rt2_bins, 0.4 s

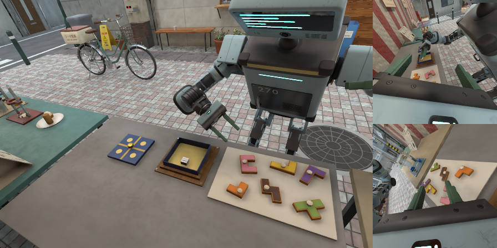R 495 -70 172, 20 89 -41, 74 -41 -53, 50. L 338 225 347, 11 -97 -23, -90 0 -43, 110. Camera 1006 155 651, -61 -51 -61, -57 81 -11

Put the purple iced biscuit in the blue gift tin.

0 115 206 108 97 131 154 153 128 128 128 128 128 128 0
